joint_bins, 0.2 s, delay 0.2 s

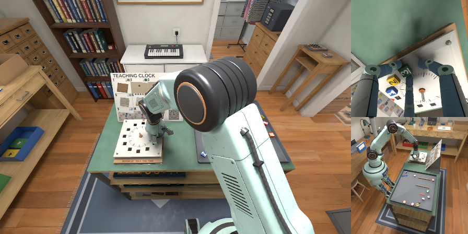R joints -35 38 96 -7 39 -79, 443 311 69, 6 1 -100, -49 87 -2, 40, tips 0 -28 146, 25 15 146, -24 13 147. Torso joints 304. Base. Head 0 50. Camera 47 210 702, 64 0 -77, 0 -100 0

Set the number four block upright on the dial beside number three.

139 122 121 131 140 139 69 128 128 128 124 126 128 128 128 128 128 128 128 128 128 128
